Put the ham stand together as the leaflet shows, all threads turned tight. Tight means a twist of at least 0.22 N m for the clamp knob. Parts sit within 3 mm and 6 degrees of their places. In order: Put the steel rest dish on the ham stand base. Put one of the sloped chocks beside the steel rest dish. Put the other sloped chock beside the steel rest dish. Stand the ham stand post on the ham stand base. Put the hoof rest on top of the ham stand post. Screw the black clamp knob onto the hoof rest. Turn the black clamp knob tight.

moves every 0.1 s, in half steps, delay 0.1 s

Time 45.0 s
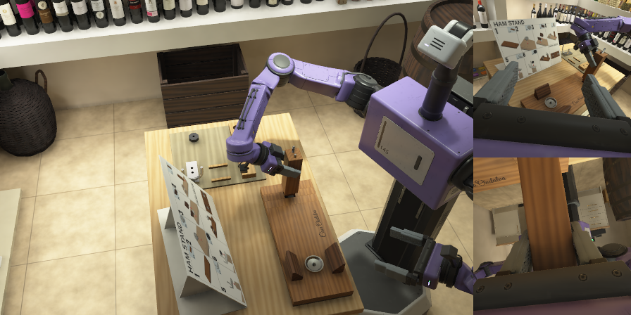C547 R542787502581557516481499598054e530742570 L582744401417519552553499585094e705757396

R500502500499500498500
R500506500
R501510502498500497500
R500512500
R500512500
R500512500
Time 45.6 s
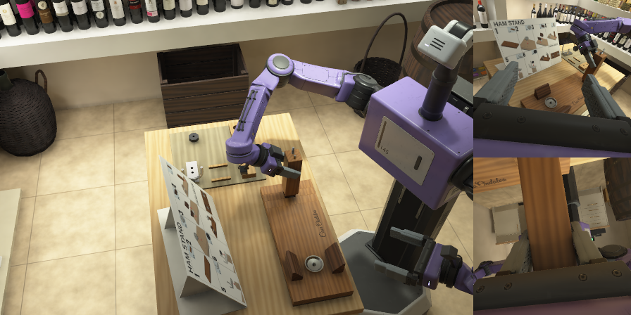C547 R542789502581556516481500598054e530743570 L582744401417519552553499585094e705757396

R500512500
R501514502
R502514499
R502514499
R502512499
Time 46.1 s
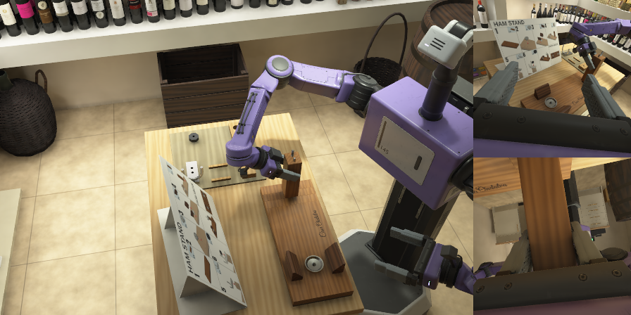C547 R542792502581556516481500598054e529745570 L582744401417519552553499585094e705757396

R500512500
R500512500497500499500
R500512500
hold
hold
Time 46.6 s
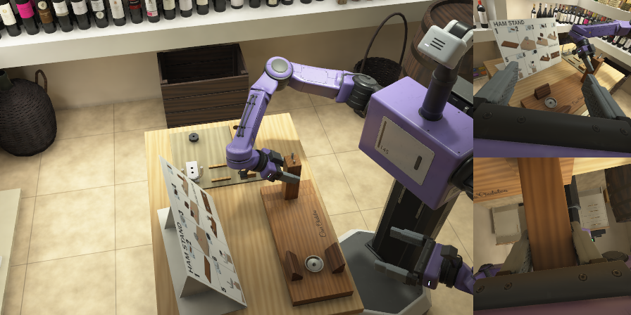C547 R542794502581556516481500598054e529746569 L582744401417519552553499585094e705757396

hold
hold
R497500499500500500500
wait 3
R500498500500500500500
hold
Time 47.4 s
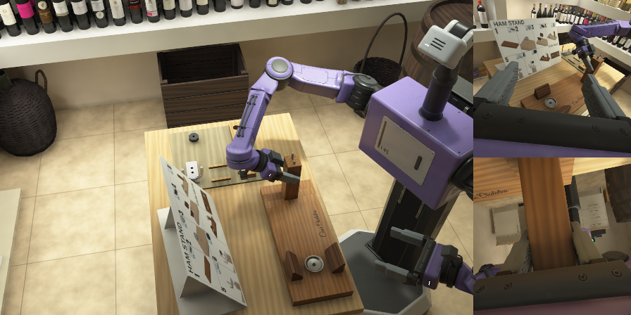C547 R542794502581556516481500598054e529746569 L582744401417519552553499585094e705757396

hold
hold
hold
R500500500500500500516
hold
hold
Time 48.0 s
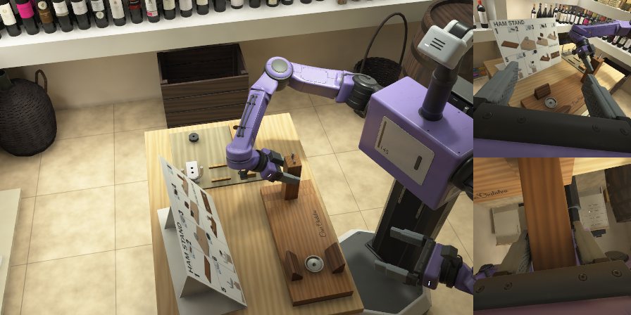C547 R542794502581556516481500598070e529746569 L582744401417519552553499585094e705757396

hold
R493498500
R480490498
R456476495498502501500
R424462493499508503500
R397462502501522509500
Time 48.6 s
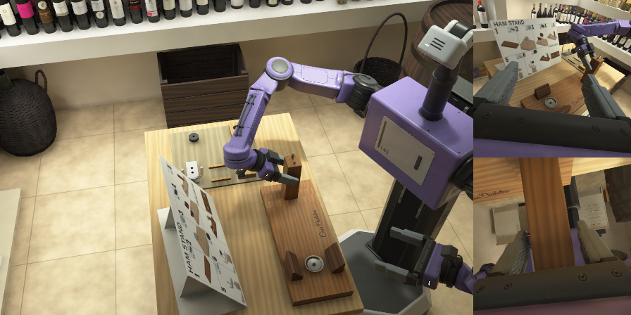C547 R538792502581556515481500598070e529744567 L582744401417519552553499585094e705757396

R382480520503542517500
R377502539504560523500
R375518551506570527500
R373524557507574528500
R373526559510576529500
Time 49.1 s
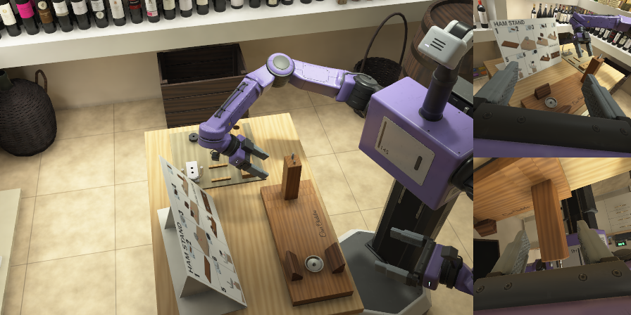C547 R517790506576565494511497599070e530743572 L582744401417519552553499585094e705757396

R370526559513578530500e515514565
R366526563514578529500e513514555
R363528567518580527484
R361528571521580525500
R361528571525582523500
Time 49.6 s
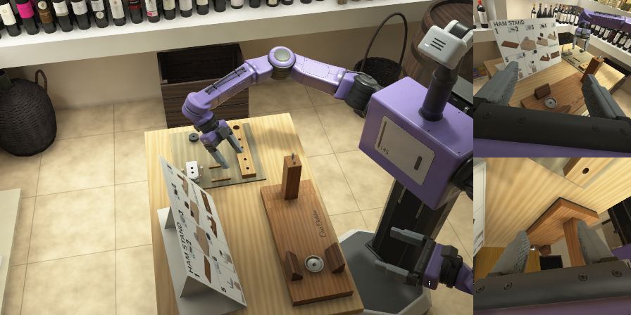C547 R490795518550579465561496579062e532746584 L582744401417519552553499585094e705757396

R360528574528582521500
R368530571527578519500
R379534567526570517500
R404538553520556514500
R435540535515538510500
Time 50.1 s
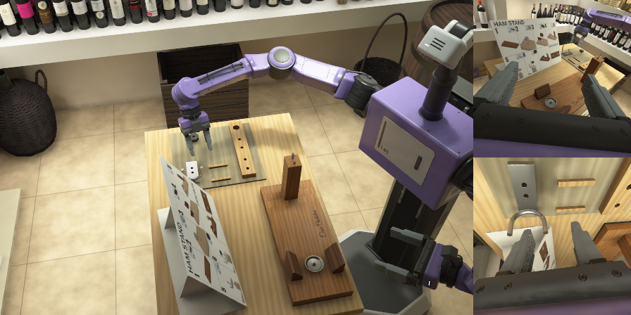C547 R463801533517591462594497533054e532746583 L582744401417519552553499585094e705757396

R463534519508522507500
hold
hold
hold
hold
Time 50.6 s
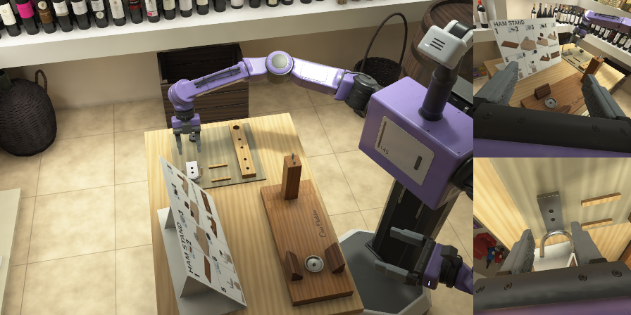C547 R454807538506594466599499516054e531747580 L582744401417519552553499585094e705757396

R500514493
R502530487
R504550479
R505562476
R506568474
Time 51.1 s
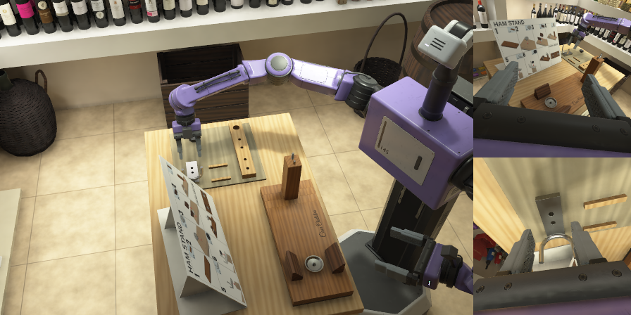C547 R454814535506594466599499516054e530749579 L582744401417519552553499585094e705757396

R506568474e497528490
R504558479e498526492
R504544484
R501526490
hold
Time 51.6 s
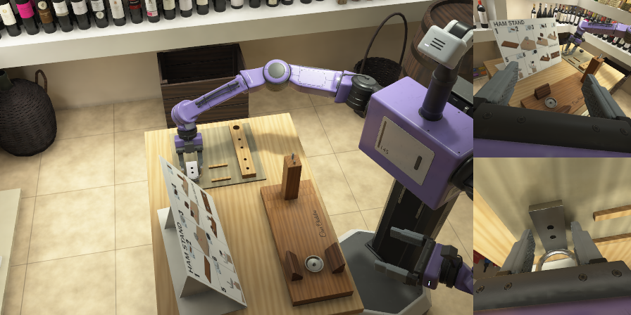C547 R455824532506594466599499516054e529753577 L582744401417519552553499585094e705757396

hold
R500502500501502502460
R501500502501502502460
R501500502500502500460
R500500500500500500500
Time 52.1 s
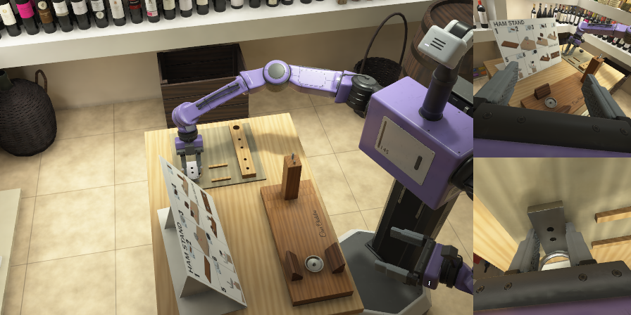C547 R455825531505594466599500516040e529754577 L582744401417519552553499585094e705757396

R500498500
R500488500
R500474500
R500452500
R502438499
R503438501
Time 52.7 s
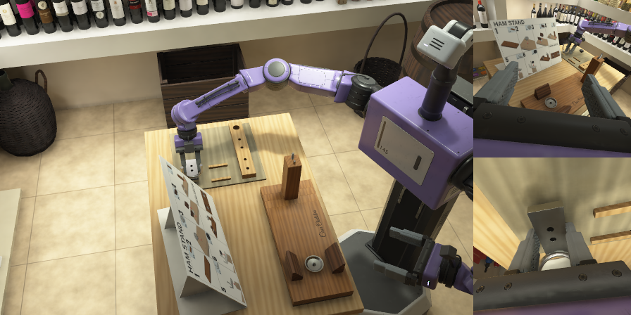C547 R455822531505594467599500516040e529752577 L582744401417519552553498585094e705757396

R502452499
R500470500
hold
hold
hold
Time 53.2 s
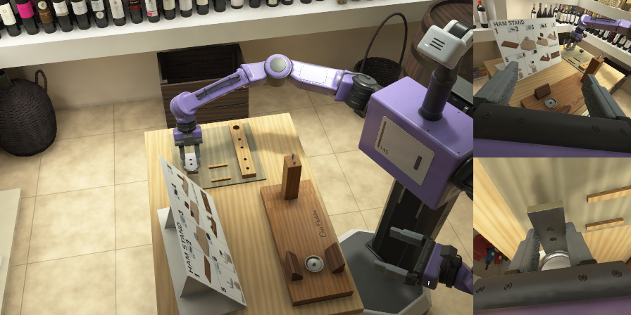C547 R455814531505594466599500516040e530749578 L582744401417519552553498585094e705757396

hold
hold
hold
R503496501
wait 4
R504478500
R510456497
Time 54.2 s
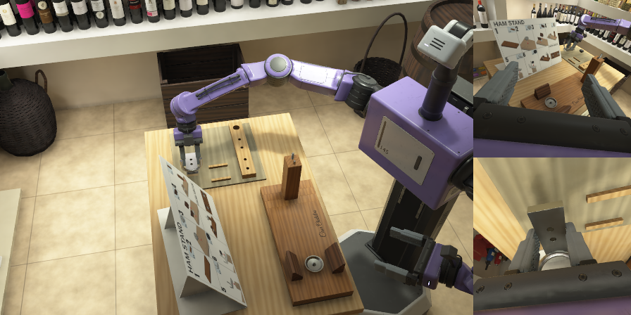C547 R455814531505594466599500516040e530749578 L582744401417519552553499585094e705757396

R532426488
R559408478497500499500
R589404467497498499500e536462574
R610412462
R621420458
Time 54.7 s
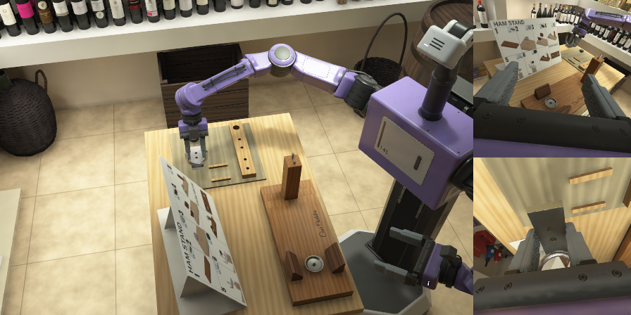C547 R462802528505594466599500516040e534742586 L582744401417519552553498585094e705757396

R626424455497498499500
R628426454
R630428453
R631428455499496498500
R631430455
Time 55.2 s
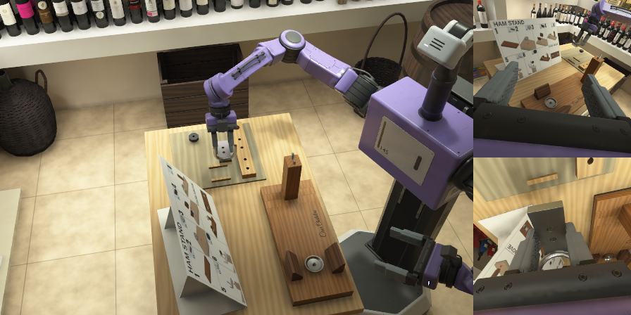C547 R490785518505594465599501516040e543738601 L582744401417519552553499585094e705757396

R629428456e517488518
R628428454
R628428454497498499500
R628430454
R626436458
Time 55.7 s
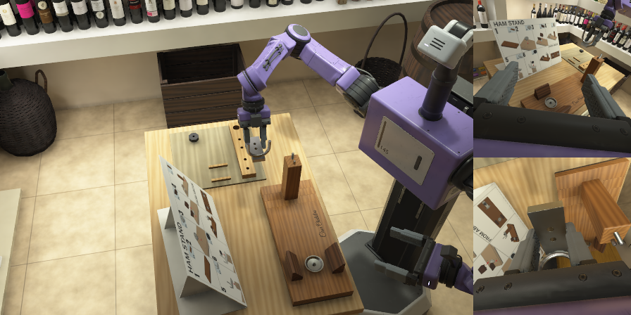C547 R513772510506594465598501518040e546736603 L582744401417519552553499585094e705757396

R619444459499498498500e507468489
R606470464e500480484
R590494469499498498500e496492489
R561518478
R534528487
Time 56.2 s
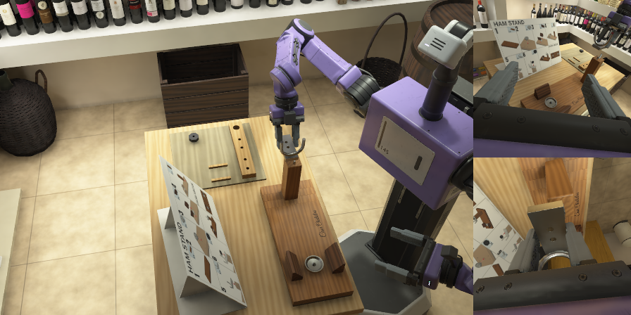C547 R536764502506593465598501519040e547730602 L582744401417519552553498585094e705757396

R514522496
R504512500
hold
hold
hold
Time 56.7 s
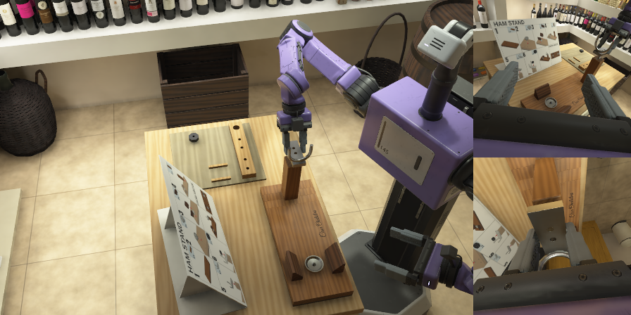C547 R540768500507593465598500519040e547731602 L582744401417519552553499585094e705757396

hold
R500502500500498500500
R500506500
R502510499500496500500
R502512499
R500512500500498500500
R501514502
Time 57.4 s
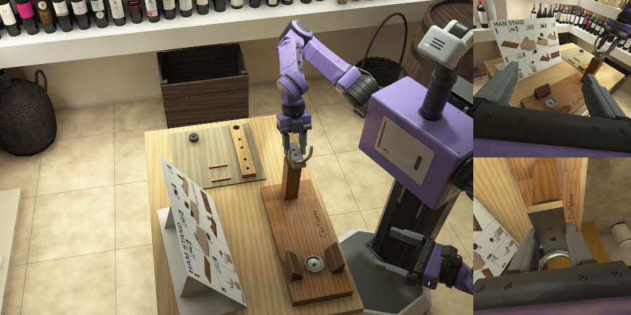C547 R540770500507593465598500521040e546732601 L582744401417519552553499585094e705757396

R501512502
R503512501
R500512500
R500512500500500500500
R500512500
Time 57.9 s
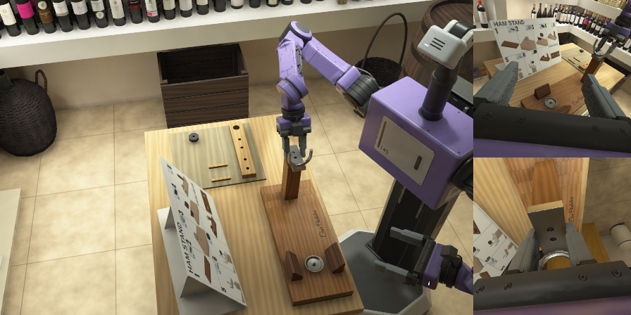C547 R540773500507594465598500521040e546733602 L582744401417519552553499585094e705757396

R501512502
R501512502
R501512502
R500512500
hold
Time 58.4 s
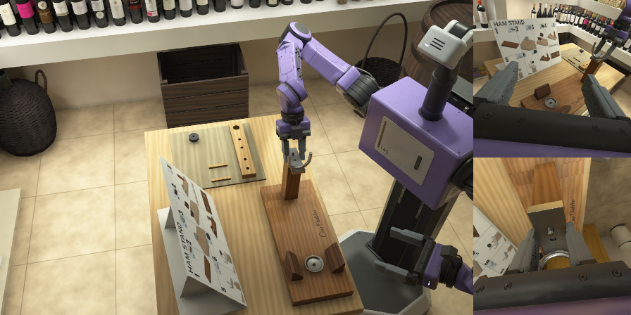C547 R540776500507594466598500521040e546734602 L582744401417519552553499585094e705757396

hold
hold
hold
R500498500
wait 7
R500500500500500500513
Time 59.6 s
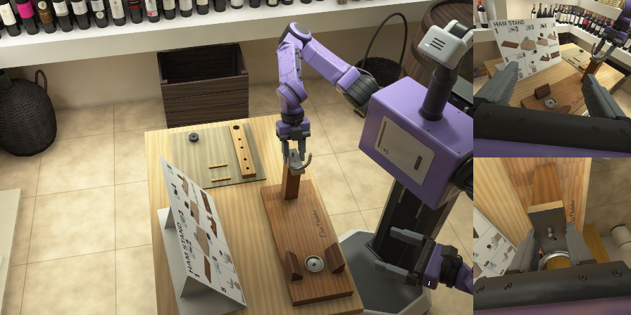C547 R540777500507594466598500521040e546734602 L582744401417519552553499585094e705757396

hold
hold
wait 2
R500486504
R499466510
R492434518500496500500
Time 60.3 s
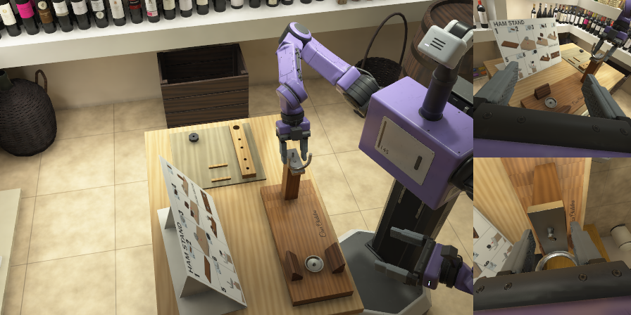C547 R540777500507594466598500521053e546734602 L582744401417519552553499585094e705757396

R482408529501492502500
R455430547504478502500
R424478569507462505497
R401530585511450507500
R390558593512446509500
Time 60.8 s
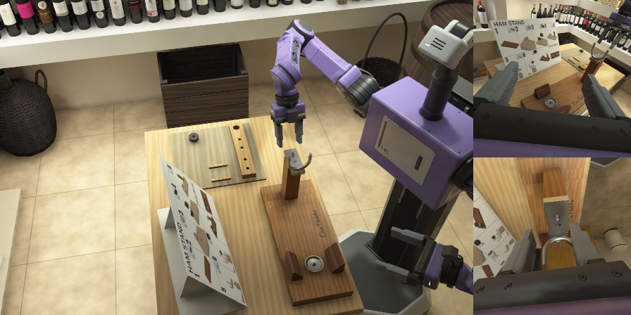C547 R534764507510594468595501531050e548733604 L582744401417519552553499585094e705757396

R388570594512444509500
R388574594514444508500
R388574594512444509500
R388576594512444509500
R386576595510446510500e489528497
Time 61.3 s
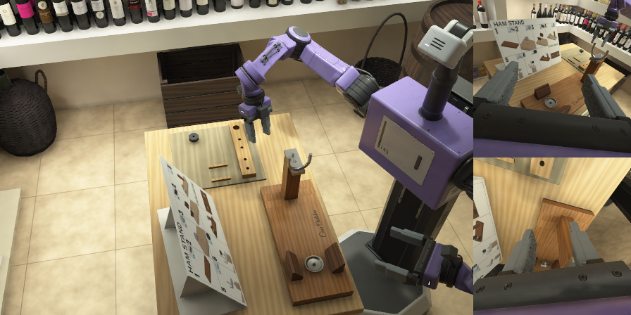C547 R512776526514597480576502565050e546741607 L582744401417519552553499585094e705757396

R386576595511446512500e487526494
R386574595510444513500
R385574594508444514500
R385574594506444515500
R385574594505444516500
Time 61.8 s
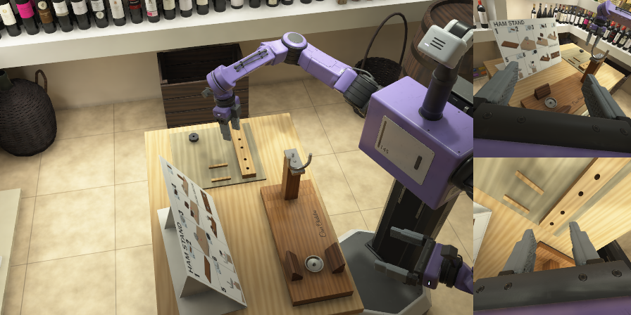C547 R489791545513599492545502589050e544746605 L582744401417519552553499585094e705757396

R384574595505444516500
R383572593505444516500
R389568587505448516500
R398562579505452516500
R420550565504460514500
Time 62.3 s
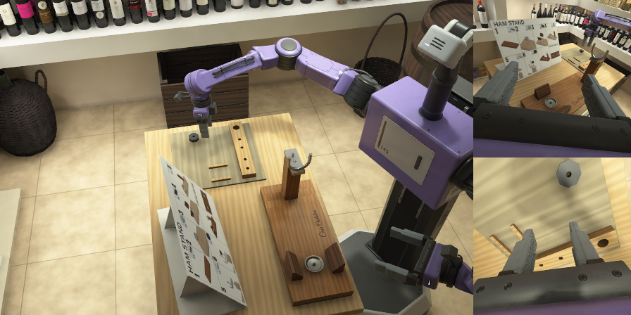C547 R466806563506600497508502600050e539748599 L582744401417519552553499585094e705757396

R440538548503470510500
R463522528502482508500
R482512513
hold
R498502501
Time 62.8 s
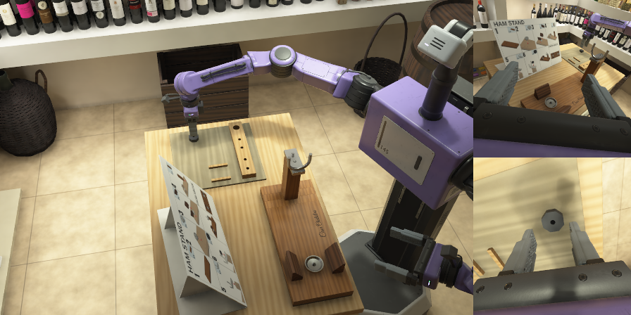C547 R454813573501600499488501599050e535750593 L582744401417519552553499585094e705757396

hold
hold
R500514500
R500528500
R500546500
R498556501
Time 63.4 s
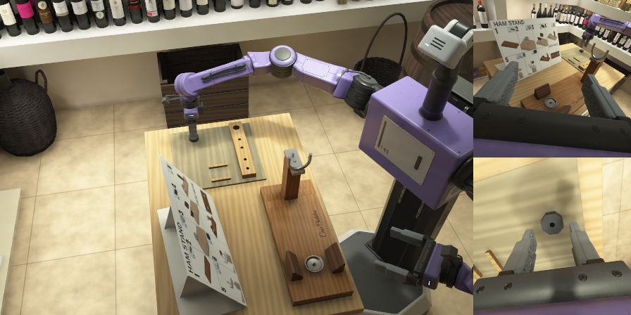C547 R454815573500600500488500599050e535751593 L582744401417519552553499585094e705757396

R498554501
R498544501
R500526500
hold
hold
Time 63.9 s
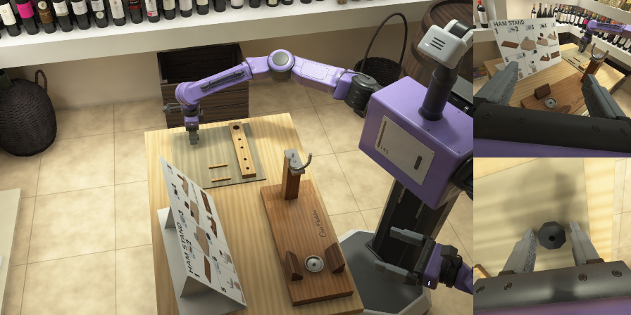C547 R453825573500600500488500599050e534754591 L582744401417519552553499585094e705757396

R501500502500500500460
R501500502500500500460
R500500500500500500460
hold
R500498500
R500488500e499504503
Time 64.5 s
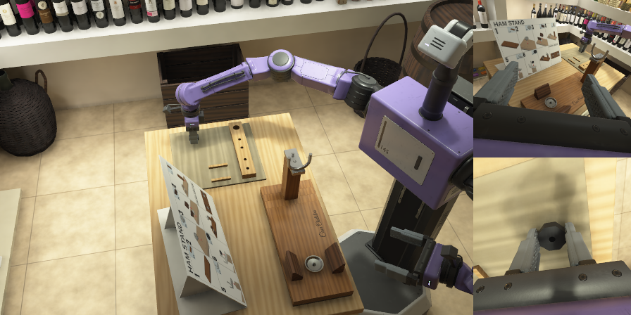C547 R454825573500600500488500599038e534754591 L582744401417519552553499585094e705757396

R500474500
R500456500
R500442500
R500446500
R502458499
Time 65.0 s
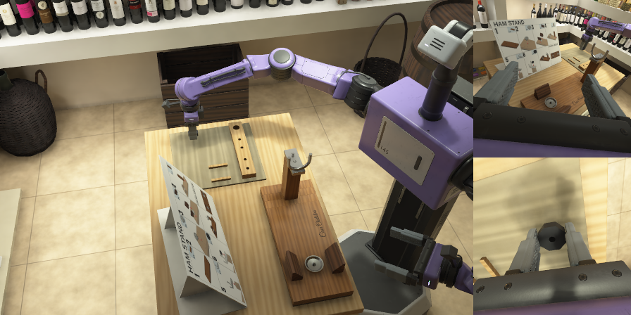C547 R453818573500600500488500599038e535753592 L582744401417519552553499585094e705757396

R500476500
R500488500
hold
hold
hold
R515490489500492500500
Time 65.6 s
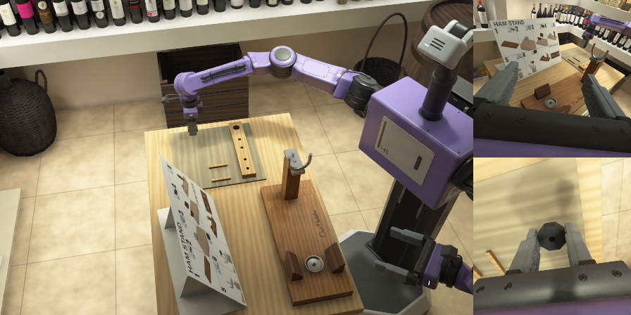C547 R453814573500600500488500599038e535751593 L582744401417519552553499585094e705757396

R530480476500482500500
R557464455500466500500
R580450438499454498500
R595438425499444498500
R603432418501438497500
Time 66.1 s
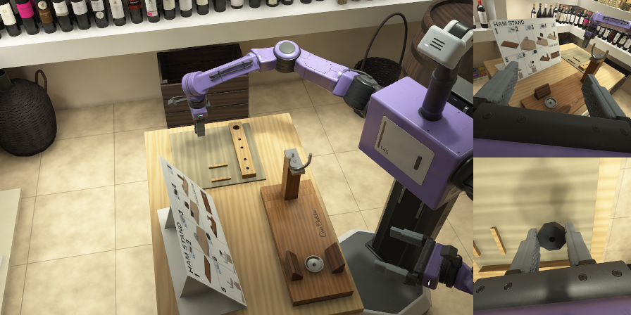C547 R463808566500600500469500595038e539750599 L582744401417519552553499585094e705757396

R606432416501436497500
R608432415501436497500
R608432415499436498500
R608430415499436498500e506492506
R608430415499434498500
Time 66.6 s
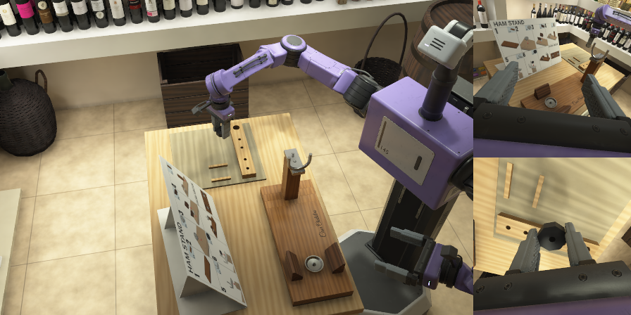C547 R484794548500600500431500572038e544749606 L582744401417519552553499585094e705757396

R606430416501434497500
R606432416501434497500
R608432415499436498500
R607432413499436498500
R608432415499436498500
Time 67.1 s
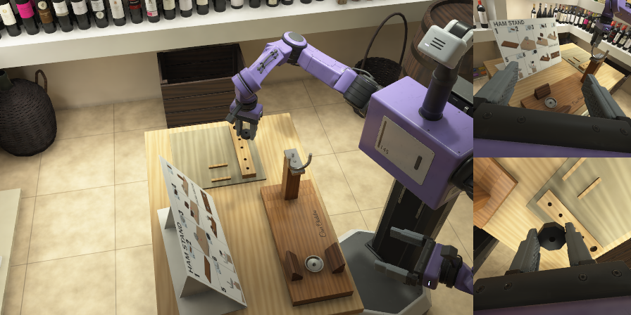C547 R505780531500600500406500534038e543744604 L582744401417519552553499585094e705757396

R608430415499434498500
R608432415499434498500
R606436416499436498500e487446438
R604444417499438498500e487450434
R593468426499444498500
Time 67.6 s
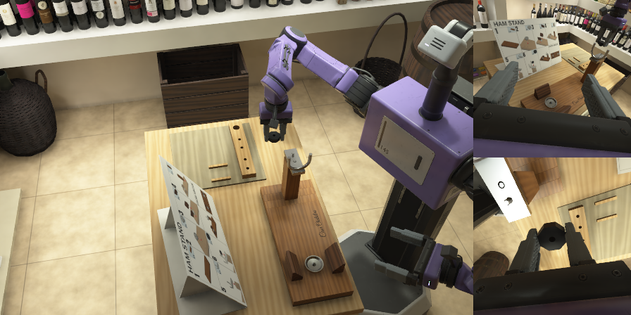C547 R527767514500600500401500489038e541733595 L582744401417519552553499585094e705757396

R579494436499452498500
R554520457501468497500
R530530476499482498500
R511526491
hold
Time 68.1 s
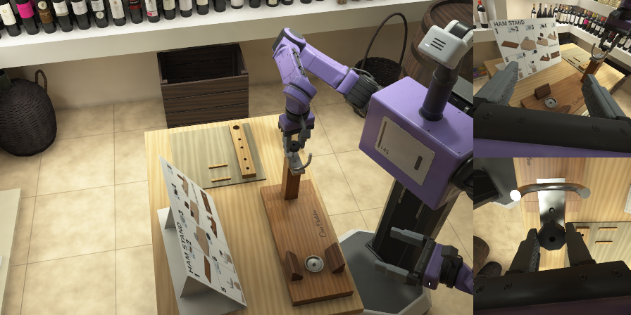C547 R539767503500600500407501464038e539729586 L582744401417519552553499585094e705757396

hold
hold
hold
R500502500
R500506500
R498512501
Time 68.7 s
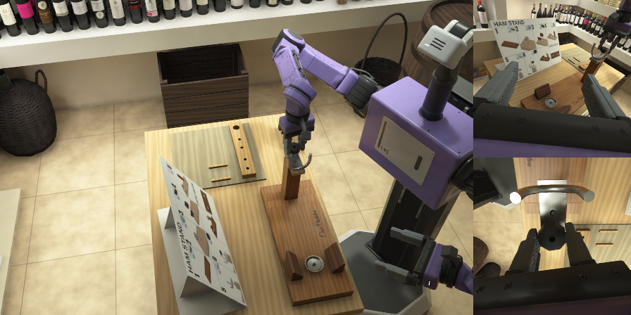C547 R540768503501600500407500463038e538730586 L582744401417519552553499585094e705757396

R497514499501498502500
R499514498
R500514500
R500514500500500500500
R500514500
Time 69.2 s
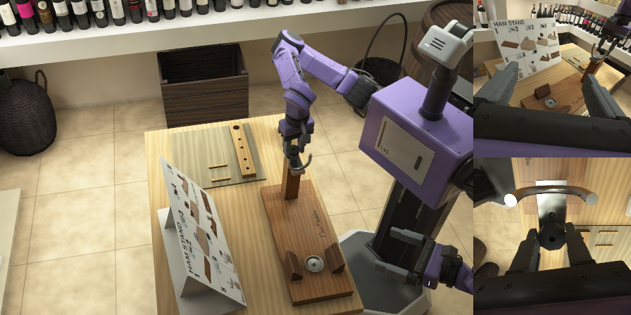C547 R539771503500600500407500463038e538731586 L582744401417519552553499585094e705757396

hold
hold
hold
R500504500500546500500
R500504500500594500500
R500504500500630500500e516472504
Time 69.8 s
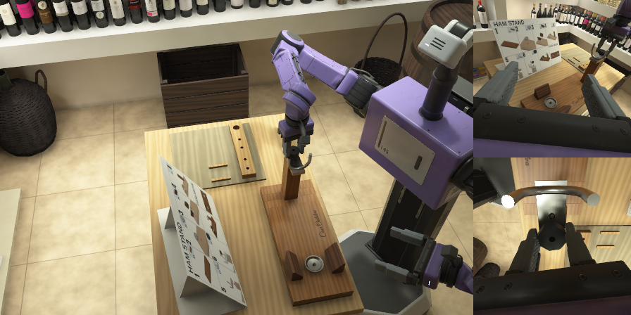C547 R539772503500600500406500467038e538731586 L582744401417519552553499585094e705757396

R502504499502644499500
R502504499502648499500
R502504499502650499500
R502504499502650499500e524462502
R502504499500650500500
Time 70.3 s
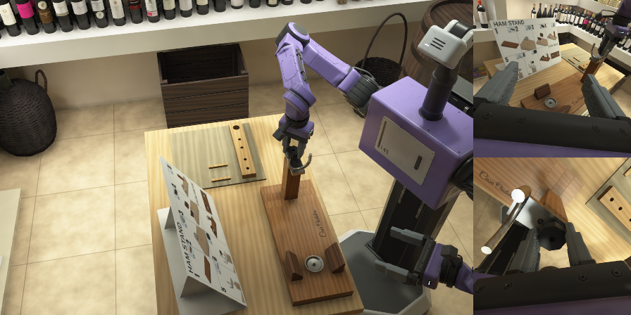C547 R539772503500600500419500559038e542724587 L582744401417519552553499585094e705757396

R502504499499648498500
R502504499499648498500
R502504499499650498500e535456496
R502504499499650498500e526468497
R502504499499650498500e512484497
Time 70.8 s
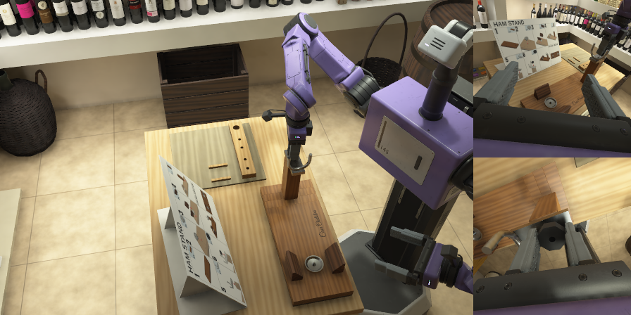C547 R539772504499600501510500599038e548715587 L582744401417519552553499585094e705757396

R502504499499642498500e506492499
R502504499499604498500
hold
R501504497
hold
